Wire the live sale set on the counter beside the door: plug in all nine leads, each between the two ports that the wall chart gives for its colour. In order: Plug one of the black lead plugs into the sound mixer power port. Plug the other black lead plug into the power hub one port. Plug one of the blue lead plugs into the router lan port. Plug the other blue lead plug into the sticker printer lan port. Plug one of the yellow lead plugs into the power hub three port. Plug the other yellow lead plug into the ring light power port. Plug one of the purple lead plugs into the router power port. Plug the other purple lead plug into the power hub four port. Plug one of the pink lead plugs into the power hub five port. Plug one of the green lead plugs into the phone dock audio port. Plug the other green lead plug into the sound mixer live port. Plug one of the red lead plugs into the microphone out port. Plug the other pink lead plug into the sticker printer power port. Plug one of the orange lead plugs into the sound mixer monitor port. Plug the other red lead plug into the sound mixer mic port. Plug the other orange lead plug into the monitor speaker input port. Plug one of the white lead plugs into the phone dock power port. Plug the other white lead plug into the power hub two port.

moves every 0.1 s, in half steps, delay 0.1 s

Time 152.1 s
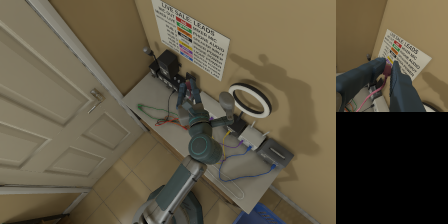C567 R498652339486521597598489516015e451672208

hold
hold
hold
hold
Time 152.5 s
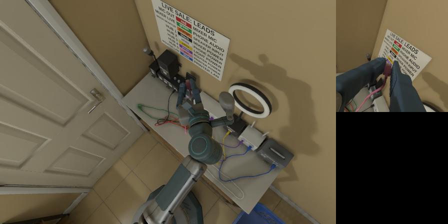C567 R498652339486521597598489516015e451672208

hold
hold
hold
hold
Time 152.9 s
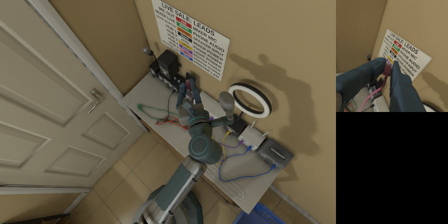C567 R498652339486521597598489516015e451672208

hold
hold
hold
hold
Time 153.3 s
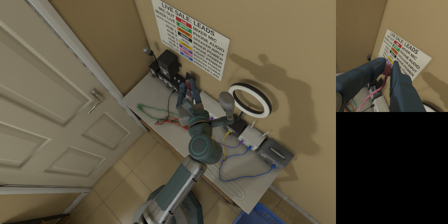C567 R498652339486521597598489516015e451672208

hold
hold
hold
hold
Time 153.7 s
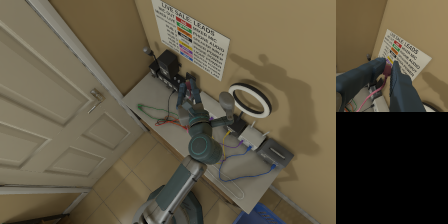C567 R498652339486521597598489516015e451672208

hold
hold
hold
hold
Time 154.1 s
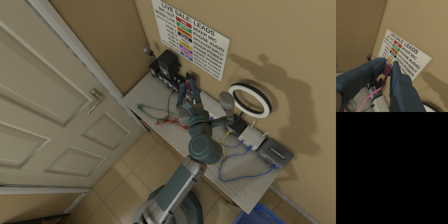C567 R498652339486521597598489516015e451672208

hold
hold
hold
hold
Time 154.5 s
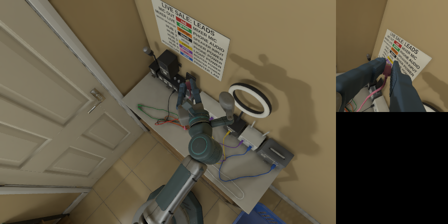C567 R498652339486521597598489516015e451672208

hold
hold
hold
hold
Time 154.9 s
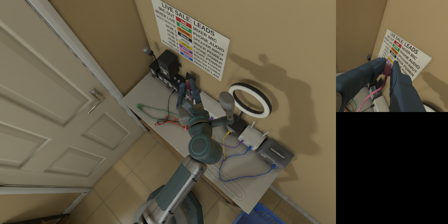C567 R498652339486521597598489516015e451672208

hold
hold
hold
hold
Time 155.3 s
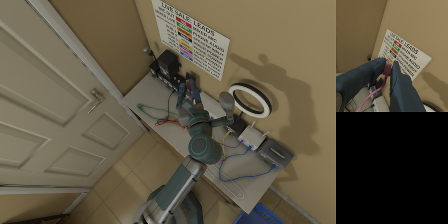C567 R498652339486521597598489516015e451672208

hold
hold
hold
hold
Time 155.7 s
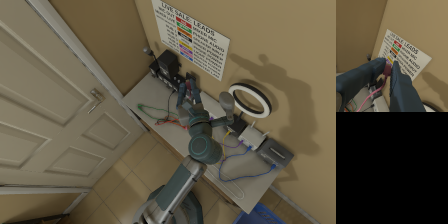C567 R498652339486521597598489516015e451672208

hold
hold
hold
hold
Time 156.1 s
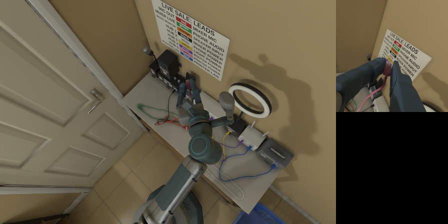C567 R498652339486521597598489516015e451672208

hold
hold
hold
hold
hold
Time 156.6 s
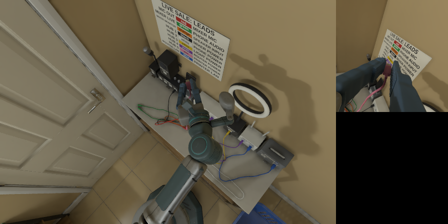C567 R498652339486521597598489516015e451672208

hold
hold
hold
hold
